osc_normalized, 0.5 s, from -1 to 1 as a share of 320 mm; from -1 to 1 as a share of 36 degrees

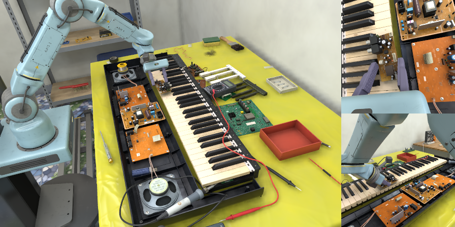R 583 5 852, 2 -69 -72, -100 -4 0, 45. Base. Camera 442 -951 1403, 16 78 -60, 96 -26 -9

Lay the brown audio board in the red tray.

[0.002, -0.024, 0.100, -0.011, 0.002, 0.002, -0.16, 0.000, 0.000, 0.000]
